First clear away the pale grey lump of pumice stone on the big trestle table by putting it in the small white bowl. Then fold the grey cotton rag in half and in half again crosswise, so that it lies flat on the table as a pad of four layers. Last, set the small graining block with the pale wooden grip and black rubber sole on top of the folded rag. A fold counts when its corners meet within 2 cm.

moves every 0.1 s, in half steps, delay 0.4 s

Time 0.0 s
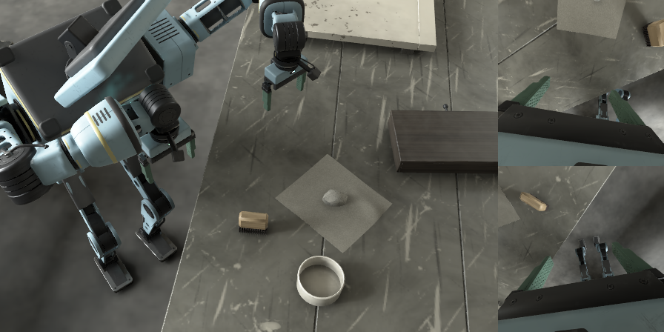C553 R455765446500600500423500437110e388725412 L526775513501600500422501437110e508731587

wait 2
L500500500498500501500
L502502501496498499500
L506504500494496500500
L508506500492494500500
L508506500487492499500
L510508499485490500500
L512508497484488500500
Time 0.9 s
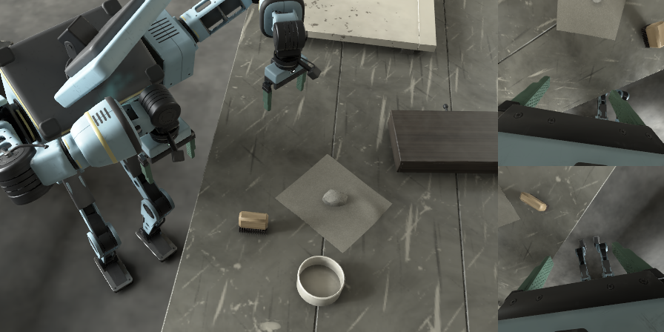C553 R455765446500600500423500437110e388725412 L526775513501600499423500436110e508732587

L514510496482488501500
L515512494479486499500
L517512493477484500500
L516514491474484503500e500562523
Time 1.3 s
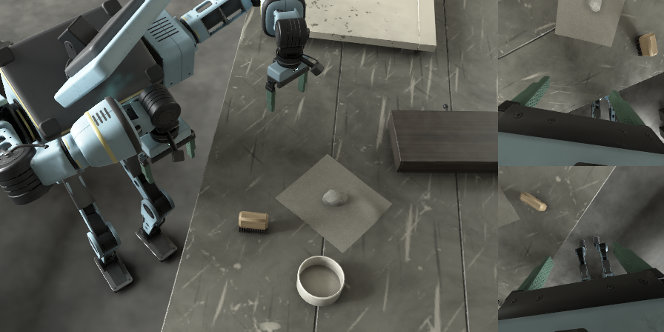C553 R455765446500600500423500437110e388725412 L528777512501599489427493432110e508738591

L519518487472482505500e501568518
L523522484474478505500e503572510
Re500500500 L524528483479476508500e503570503
L524532483484478509500
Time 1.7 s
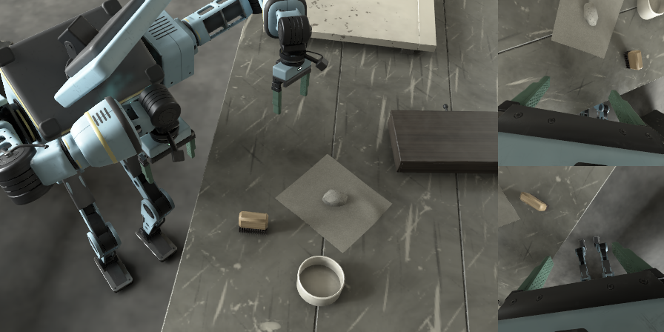C553 R455765446500600500423500437110e388725412 L532779511503596473435481426110e509748595

L524534481488480509500e507558488
L524540481492480510500e509552481
L523540479496482509500e510546477
L521542478500484508500e512536474
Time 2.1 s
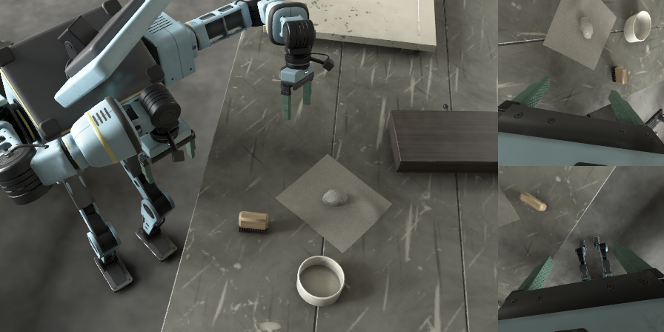C553 R455765446500600500423500437110e388725412 L536784508504591458447467422110e509763598

L518542474504484507500e513528472
L515542469504486507500e514528467
L513538463505488505500e516522460
L510536460507488504500e518514458
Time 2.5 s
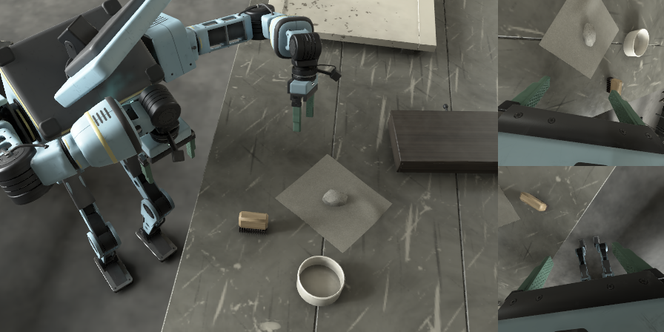C553 R455765446500600500423500437110e388725412 L541793503504588453462458417110e511774595

L509534458507490502500e517512456
L507530455506490500500e517510454
L506526453508490498500e517504454
L504520451509492495500e518498450
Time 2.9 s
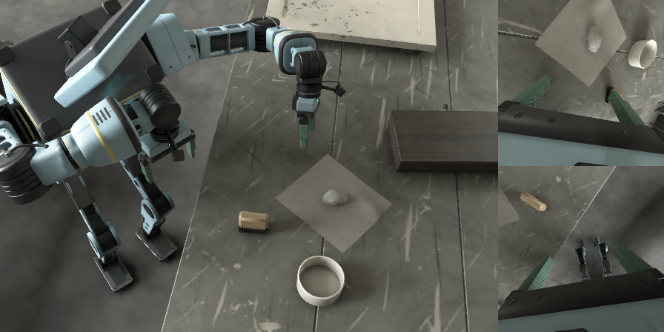C553 R455765446500600500423500437110e388725412 L544801496504590457473460413110e514780587

L506516453511494493500e517492448
L507510455510494491500e516486450
L507506457511492489500e514482451
L510502460511492487500e512478453
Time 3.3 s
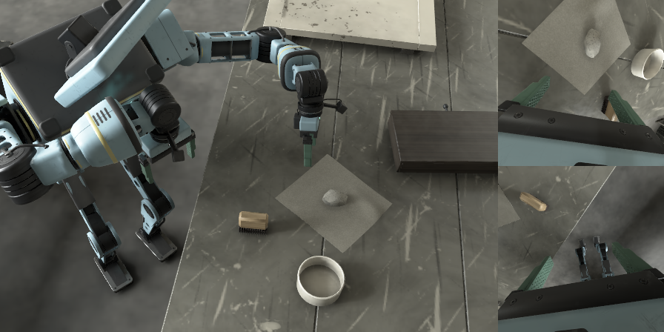C553 R455765446500600500423500437110e388725412 L546807488506592462479464409110e518782577

L513498463510492485500e511474456
L515494469510492483500e509472458
L516490475512492482500e507468465
L519486478512492482500e505468465
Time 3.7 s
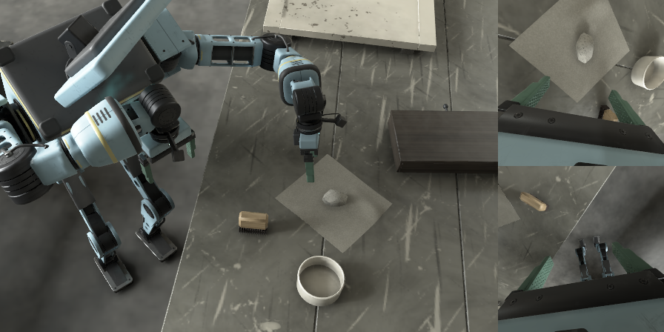C553 R455765446500600500423500437110e388725412 L547809477515595471482474405110e522780566

L523484484510492483500e504468468
L522482490509492481500e502470477
L523482494507492481500e501470481
L524480496508492483500e501468479
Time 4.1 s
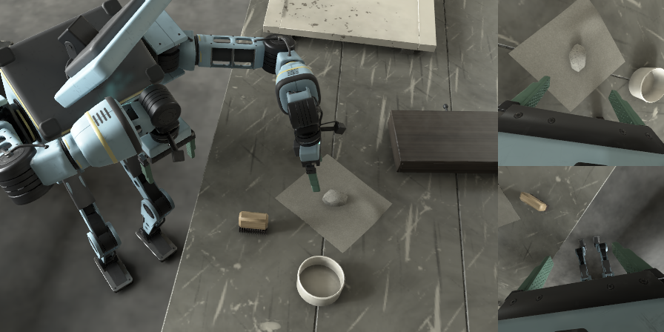C553 R455765446500600500423500437110e388725412 L551808470528594480485484402110e524774557

L524478496508492483500e499468482
L522478498506492484500e499472482
L521478501505494486500e499474488
L517482502505494488500e499482488
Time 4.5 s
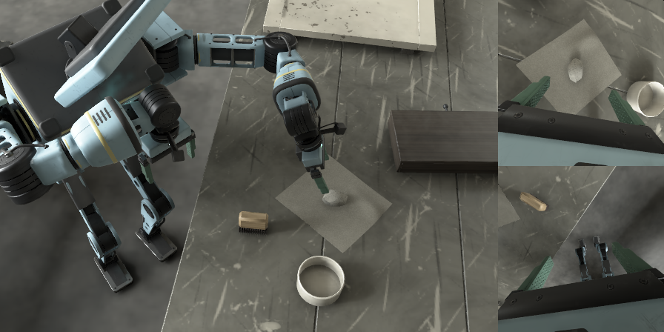C553 R455765446500600500423500437110e388725412 L555805468540591487489491401110e524767551

L515482502503494489500e498484494
L513488503504496491500e498482494
L511488501502496493500
L506494500501498496500
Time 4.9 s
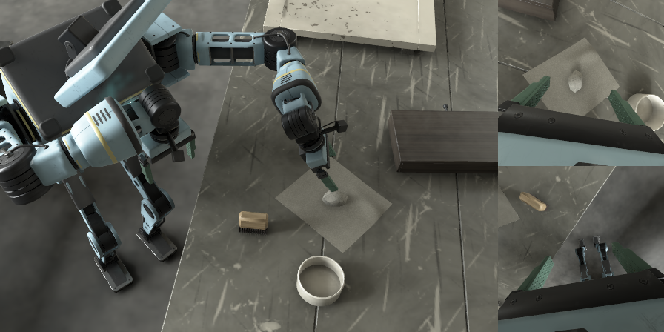C553 R455765446500600500423500437110e388725412 L560800468552586495494497400110e524761548

L502496501
hold
hold
hold
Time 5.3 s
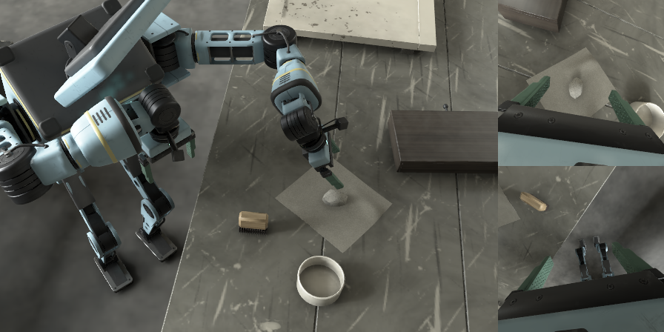C553 R455765446500600500423500437110e388725412 L563797468557582498498500400110e524757546

R500502500e503510497 L499504498
R500514500e511540489 L500518500e503544495
R502532499e521570484 L500534500502500501500e506584490
R502546499e523586484 L501550502e505604488
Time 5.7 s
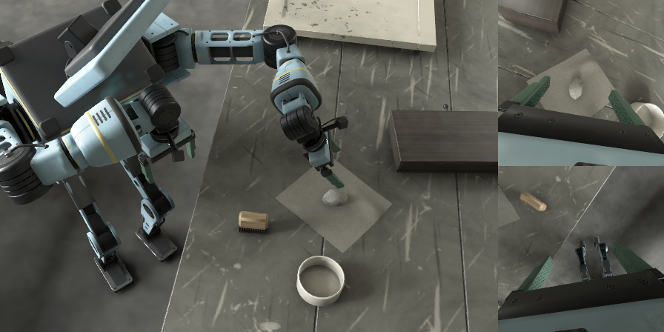C553 R455765446500600500423500437110e388725412 L563796468557582498497500400110e524757546

R502554499501500502500e523588484 L502556499e503606489
R500552500e519580487 L500554500e499596490
R500542500e514562490 L500542500e500574492
R500534500e509552494 L500534500e500564492
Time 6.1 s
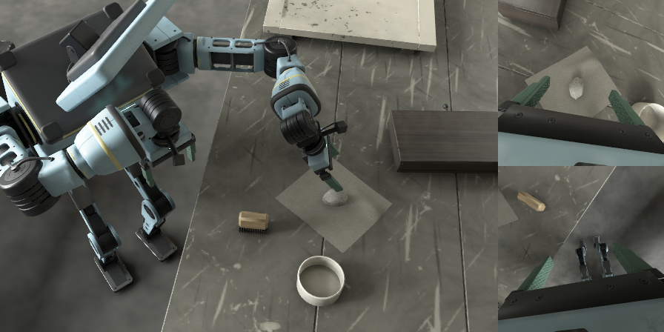C553 R455770446500600500422500437110e390733410 L563802468557582499497501400110e524766545

R500538500e511556493 L500536500e499570490
R499540502e512560493 L500540500e499576488
R501536502e513558494 L500536500e498580484
R499524502499500498500e514550498 L500526500e494576479
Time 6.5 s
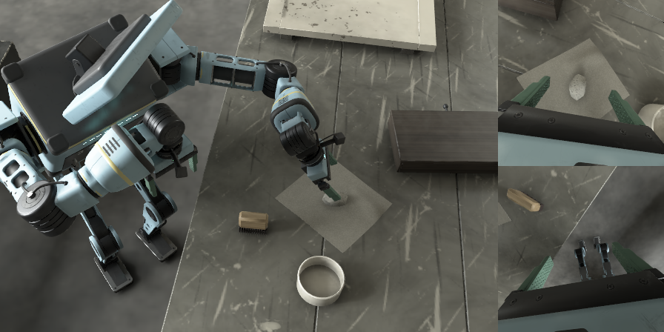C553 R455780446500600501422500437110e394750407 L563812468557582499497500400110e525786543

Re510532499 L498510501e492556479
Le495526489
hold
hold
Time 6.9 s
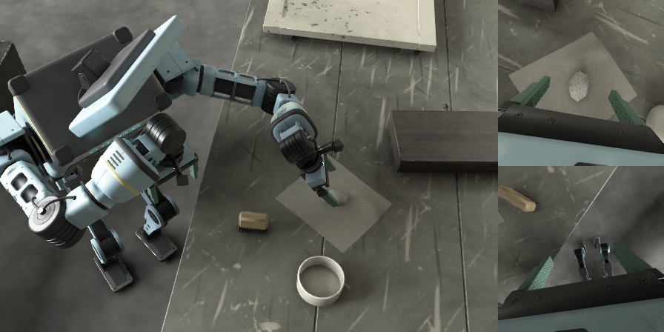C553 R455788446500600501422500437110e397762406 L563820468557582499497500400110e525802541

hold
L507522496500500500470
R500500500 L513542494
L515548494
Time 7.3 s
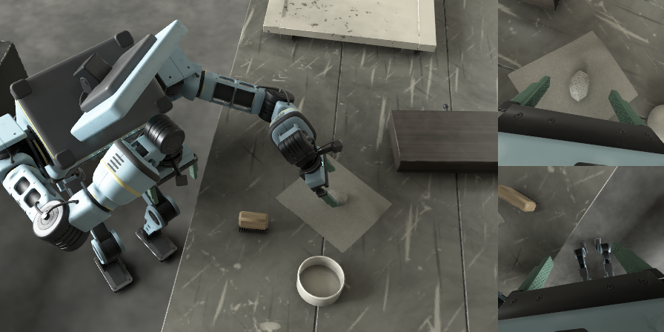C553 R455788446500600500422501437110e398766405 L563820469557582499498500400110e524809538

L514542496
L514536498
L513530501
L508520500
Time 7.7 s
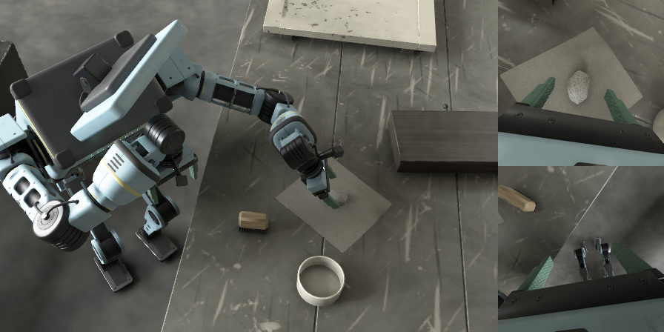C553 R455789446500600500422501437110e398766405 L565825468557582499498500400086e523811538

hold
hold
L500500500499500498460
L500500500
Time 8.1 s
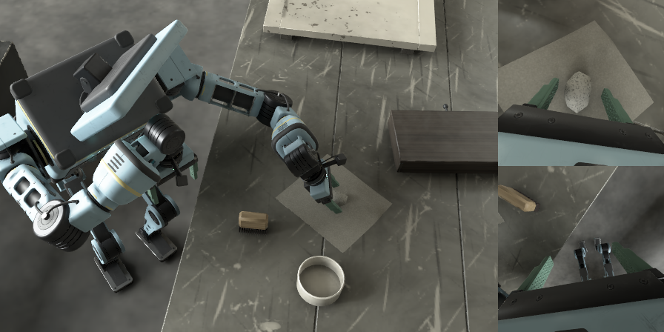C553 R455788446500600500422501437110e398766405 L567833467557582499498500400080e522814539

hold
hold
hold
hold
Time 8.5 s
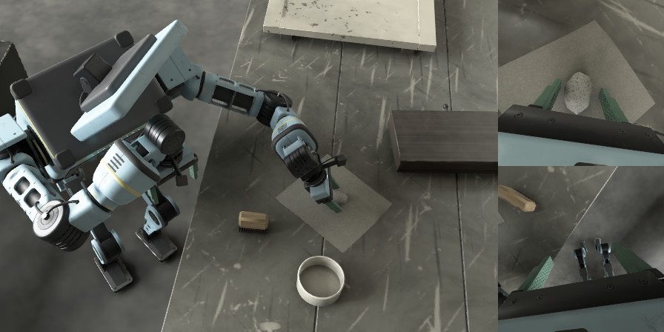C553 R455788446500600500422501437110e398766405 L568833467558582499498500400063e522814539

hold
L500500500500500500490
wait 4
L500476500
L499452496
L495430483501502502500
L491424467501506502500
L488440447500518500500e501464458
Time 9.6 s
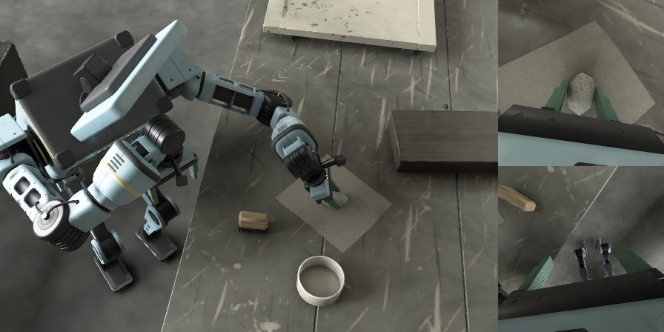C553 R455789446500600500422500437110e398766405 L568833467558582499498500400048e522814540

L485464429499530498500
L481484414499536498500
L479496404498538501500
L477502399498538501500
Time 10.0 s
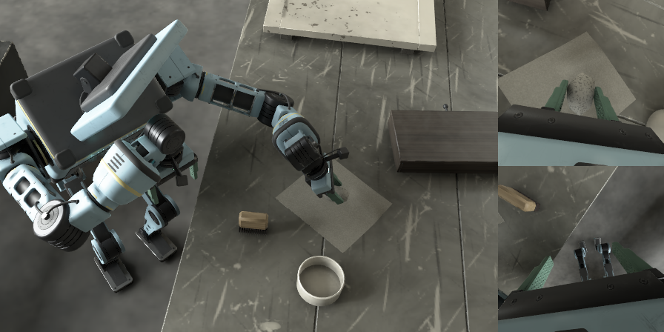C553 R455789446500600500422500437110e398766406 L567820464557582498496500400048e523809533

L476500397498538501500
L476502397500538500500
L475502397499538498500
L475502399498538499500
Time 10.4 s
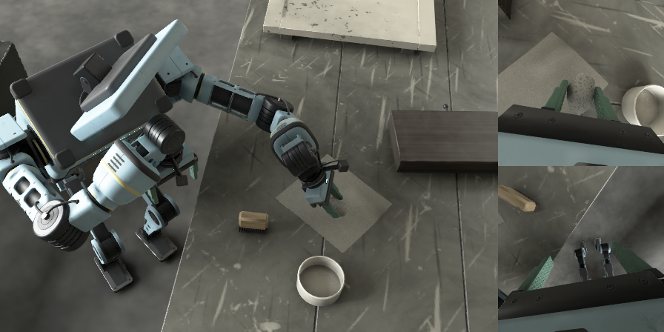C553 R455789446500600500422500437110e398766405 L564815449556582486475501403048e521805523

L475500399498538501500
L476504401498538501500
L475506407498534501500
L483520436498524501500
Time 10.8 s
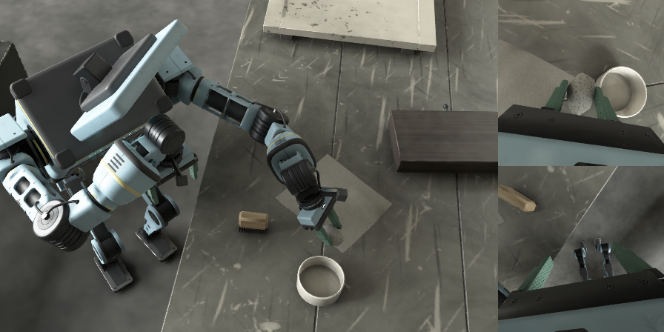C553 R455789446500600500422500437110e398766405 L559816427549582472449501414048e516802510

L491532467498512499500
L499526490
L501510498500500500500
L500500500
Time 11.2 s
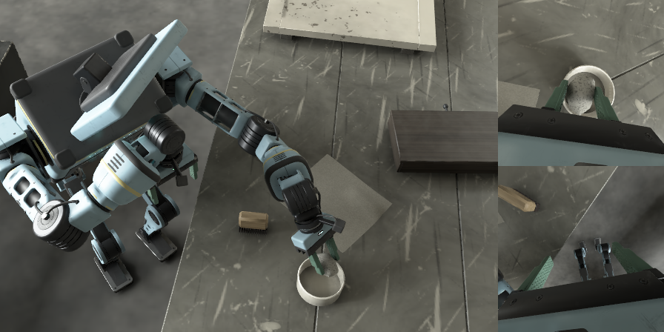C553 R455789446500600500422500437110e398766405 L553816406539582459428500431048e508797496

hold
L501502502
L502518501e503504505
L502534499e504512507
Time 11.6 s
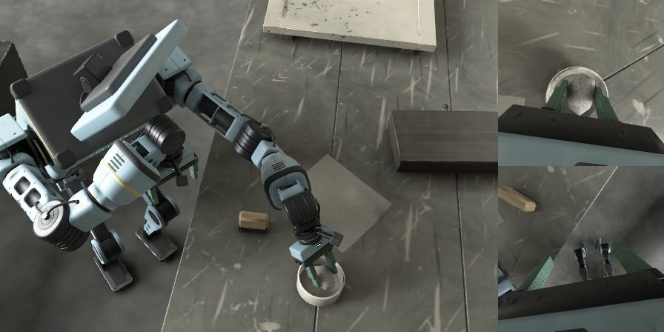C553 R455789446500600500422500437110e398766405 L552821399536582455422500437048e506798493

L502542501
L502542499
L502532499
L500524500500500500510
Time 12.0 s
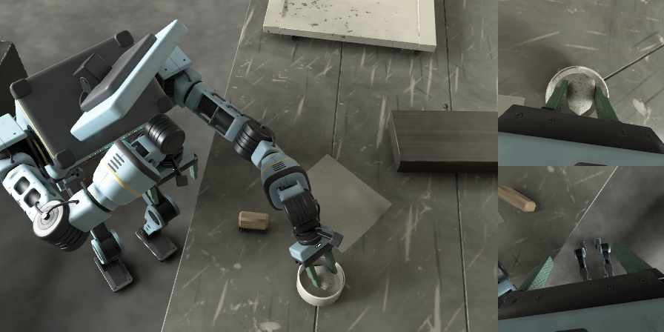C553 R455789446500600500422500437110e398766405 L552821399536582455422500437048e506798494

L500512500500500500509
hold
hold
hold
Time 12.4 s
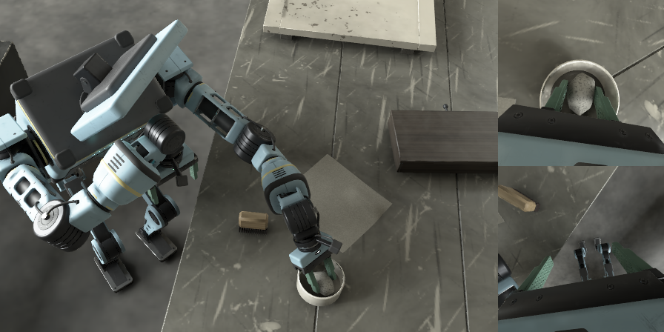C553 R455789446500600500422501437110e398766405 L552831399536582455422500437048e506802495

hold
L500480500
L500456500
L500432500
L499424502500498500509
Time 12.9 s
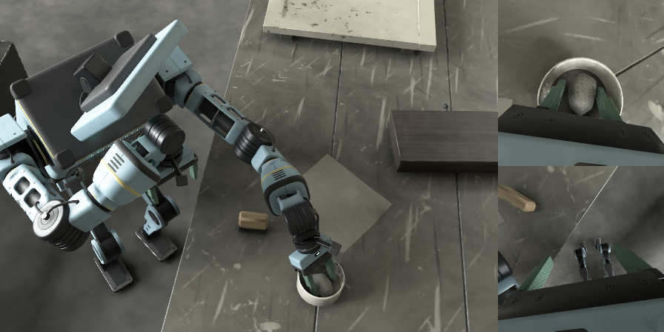C553 R455789446500600500422500437110e398766405 L552832399536582455422500437057e506803495

L502428514498490507500
L506442531496478516500
L516468558495460526500
L519490578493444535500
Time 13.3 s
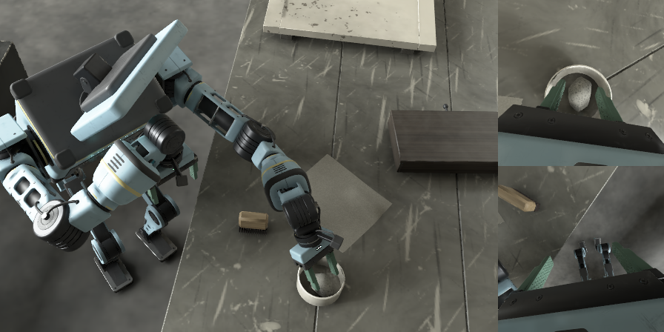C553 R455789446500600500422500437110e398766405 L552822399536582455422500437057e506798494

L520506590493436537500
L519512592495434536500e529520548
L520520598501434535500e527516547
L523526601508434531500
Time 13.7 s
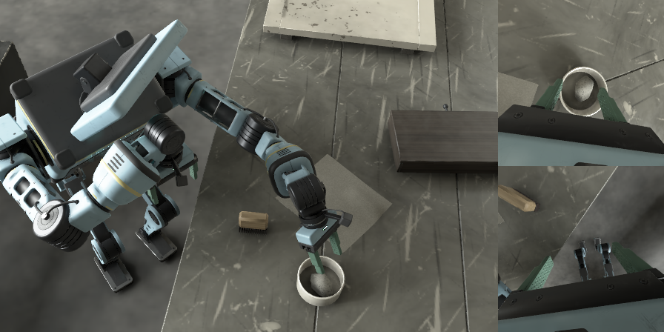C553 R455789446500600500422501437110e398766405 L554812406534584459434490425066e509793496

L522532604512434530500
L520532604512434530500
L520532604512434530500
L519530603512436528500e520506542
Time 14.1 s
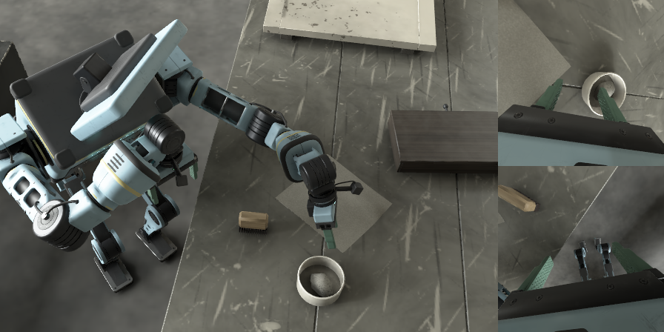C553 R455788446500600500422501437110e398766405 L559815428527592473487475404066e515797506

L518530599512438528500e523494554
L516528591511442526500e521488554
L510530561507460519500e516492543
L504532532505480509500e510500528
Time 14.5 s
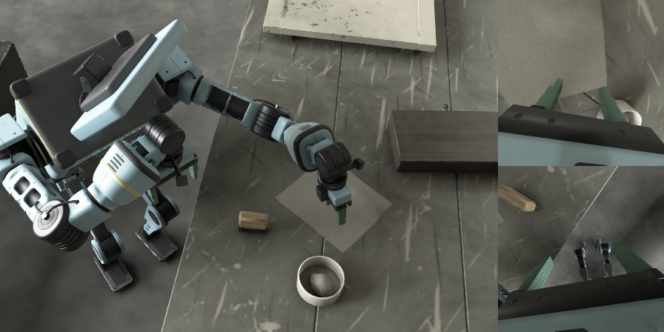C553 R455789446500600500422501437110e398766405 L563821450515598491539485409066e518801514

L503522512503492503500e504500514
Le499500504
hold
hold
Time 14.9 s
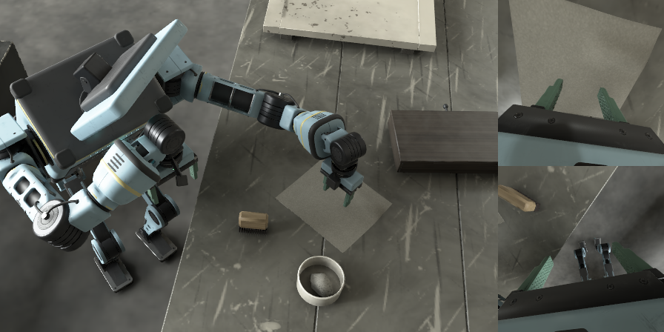C553 R455789446500600500422500437110e398766405 L566828466501600500569499428066e523800524

L501514498500502500500
L501526498e502502508
L501530498500502500500e503502510
L502524499
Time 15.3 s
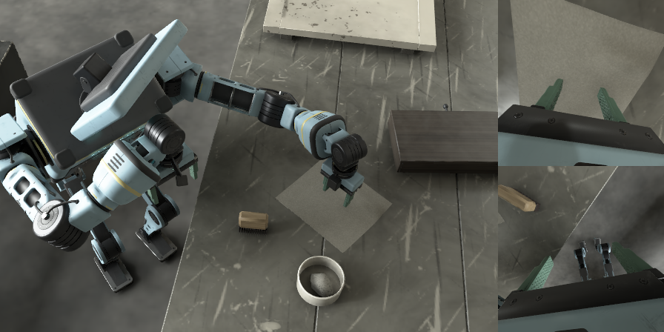C553 R455788446500600500422501437110e398766405 L566830467500600500571500429066e523800526

L500522500
L500520500
hold
hold
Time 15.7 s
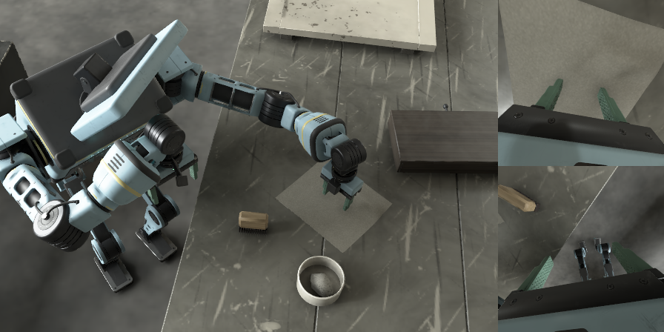C553 R455789446500600500422500437110e398766405 L566835467500600500570500428066e523801527

hold
L500508500501500502492
hold
hold
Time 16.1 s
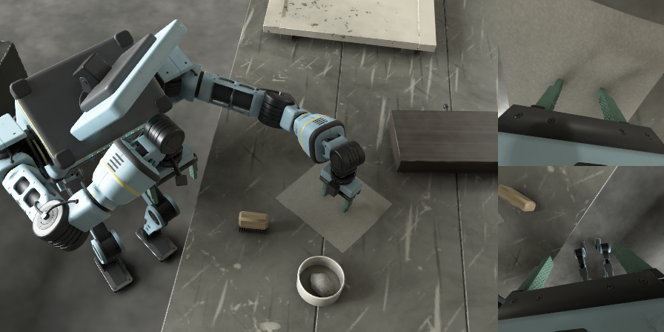C553 R455788446500600500422501437110e398766405 L566837467501600500570499428066e523802528

L500508500502500501492
hold
L500508500501500502492
hold
L499508502502500501492
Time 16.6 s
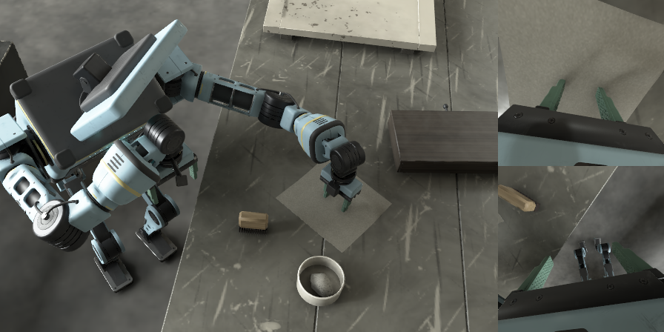C553 R455789446500600500422501437110e398766405 L566837467501600499570499428058e523802528

hold
L500508500500500500492
hold
L499508502501500502492
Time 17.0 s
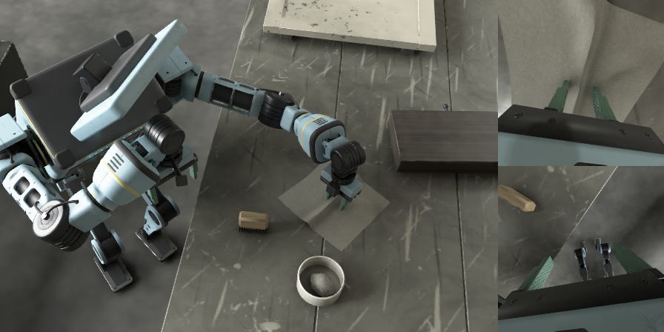C553 R455789446500600500422501437110e398766405 L567837467500600499570499428043e523802528

hold
L500508500502500501492
hold
L500508500500500500495
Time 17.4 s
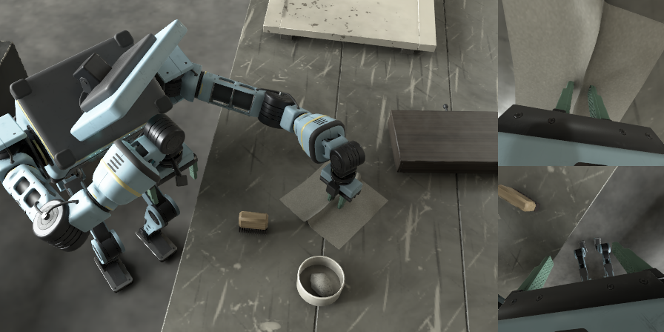C553 R455788446500600500422501437110e398766405 L566837467501600499570499428027e523802528

hold
L500508500501500502497
hold
L502508499500500500497
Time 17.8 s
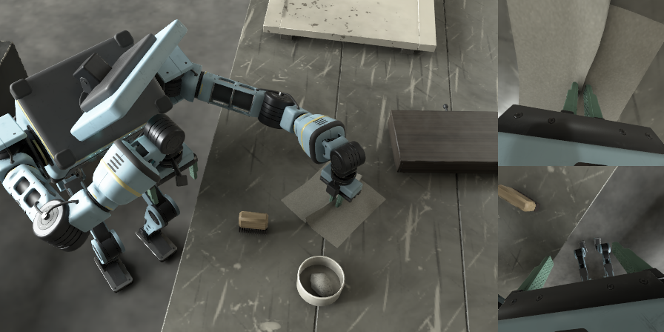C553 R455788446500600500422501437110e398766405 L566837467500600500570500428012e523802528

hold
hold
hold
hold
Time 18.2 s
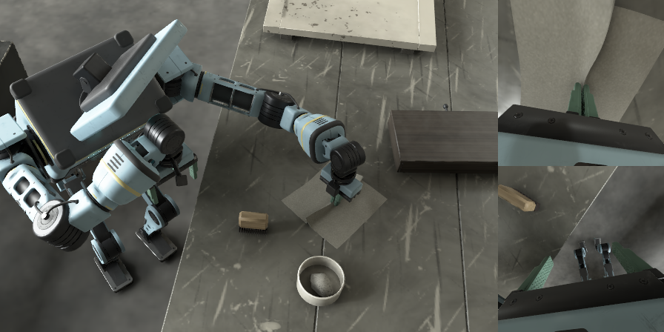C553 R455788446500600500422501437110e398766405 L566837467500600500570500428002e523802528

L500486500
L500462500
L500438500
L498426501e505448495
L498422501e506434498
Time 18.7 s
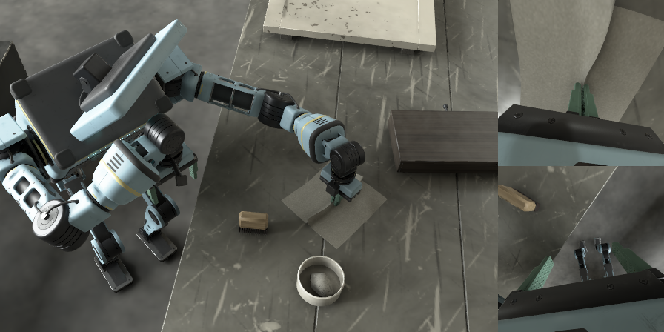C553 R455788446500600500422501437110e398766405 L566837467500600500570499428002e523802528

L499426502e502438501
L495438505e501452504
L490448511e503458512
L481462522e506474531
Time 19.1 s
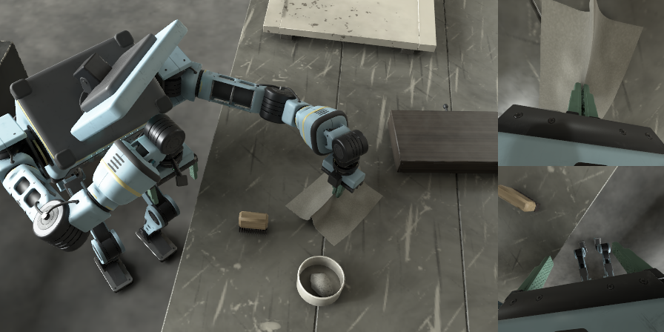C553 R455788446500600500422500437110e398766406 L566826467500600500570500428002e524796527

L473474530e509486547
L465494538e509496566
L459508542e509496572
L458524544e506500575
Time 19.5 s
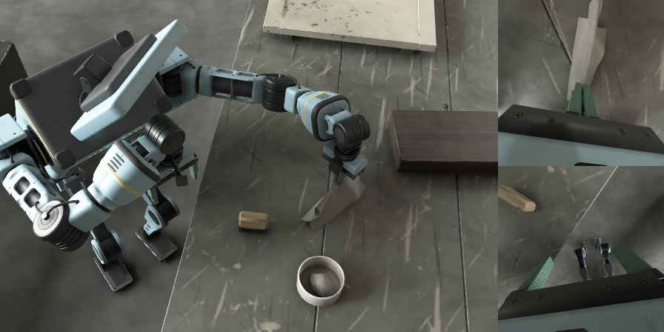C553 R455788446500600500422500437110e398766405 L565811469501600500570500428002e524784528

L459532542e501504574
L461536539495500497500
L464538536492500492500
L466538536486500487500
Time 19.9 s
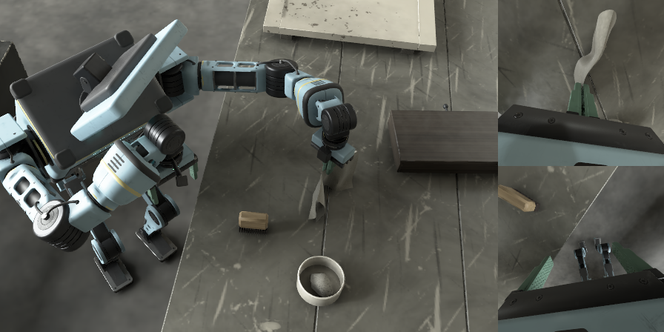C553 R455789446500600500422501437110e398766405 L557810477501600500570499428002e526782541

L468538535484500486500
L471536531480500480500
L476536527477500475500
L480534524474500474500
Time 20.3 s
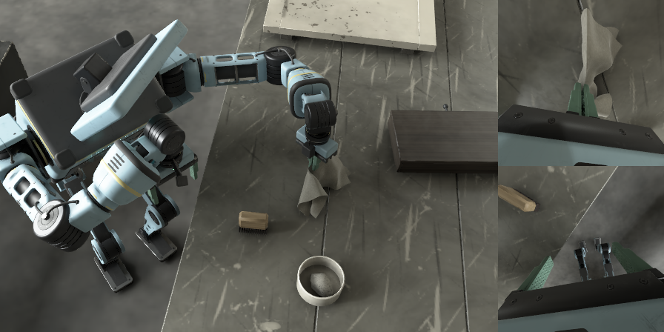C553 R455789446500600501422501437110e398766405 L548818485505600496569493428002e526785557

L480532524472500474500
L481530522473500476500
L482528519475500476500
L486524518477498477500
